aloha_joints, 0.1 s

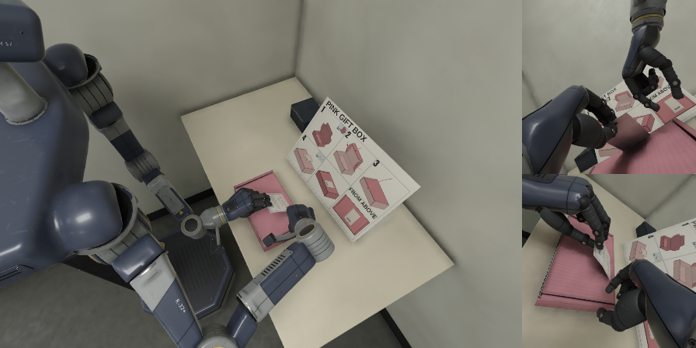R joints 69 64 -88 86 96 -69 -60, 468 -258 970, 1 1 -100, 34 94 1, 15, tips 15 25 124, 15 68 125, 7 43 74, -10 40 66, -21 39 60. L joints -68 15 -5 69 -98 -71 98, 428 -158 986, 86 -3 -50, -50 3 -86, 0, tips 15 -41 123, 23 -53 125, 6 -52 125, -10 -43 56, -22 -42 51. Torso joints 679. Base. Camera 254 -494 1779, 22 48 -85, 90 -44 -1
[-1.194, 0.263, -0.082, 1.204, -1.714, -1.245, 1.712, 0.00, 0.015, -0.041, 0.123, 0.023, -0.053, 0.125, 0.006, -0.052, 0.125, -0.010, -0.043, 0.056, -0.022, -0.042, 0.051, 1.212, 1.124, -1.535, 1.498, 1.680, -1.203, -1.055, 0.16, 0.015, 0.025, 0.124, 0.015, 0.068, 0.125, 0.007, 0.043, 0.074, -0.010, 0.040, 0.066, -0.021, 0.039, 0.060, 0.679, 0.000, 0.000, 0.000]

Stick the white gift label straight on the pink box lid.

[-1.211, 0.254, -0.093, 1.179, -1.713, -1.275, 1.741, 0.00, 0.016, -0.049, 0.121, 0.022, -0.048, 0.123, 0.006, -0.048, 0.123, -0.010, -0.043, 0.056, -0.022, -0.042, 0.051, 1.212, 1.124, -1.535, 1.498, 1.680, -1.203, -1.055, 0.16, 0.015, 0.025, 0.125, 0.015, 0.069, 0.125, 0.007, 0.043, 0.074, -0.010, 0.040, 0.066, -0.021, 0.039, 0.060, 0.679, 0.000, 0.000, 0.000]
